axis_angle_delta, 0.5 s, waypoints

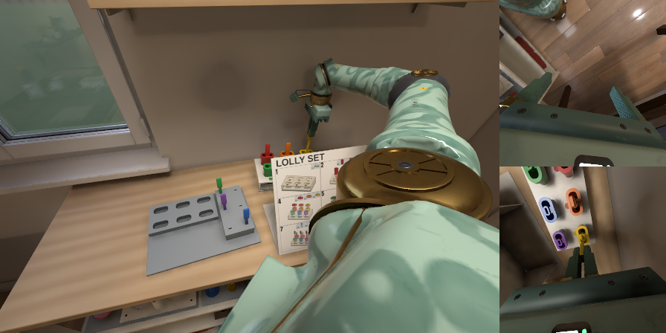R 290 -726 997, 1 0 -100, 67 -74 0, 7. L 323 430 799, 0 0 -100, 0 100 0, 110. Base. Head -54 43. Camera 102 -67 1415, 43 -60 -68, -81 -58 0

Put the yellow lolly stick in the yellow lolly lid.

right position: 0.0 0.0 -1.7; gripper: 0.0
left position: 0.0 0.0 0.0
base: 0.0 0.0 0.0
head: 0.1 0.0
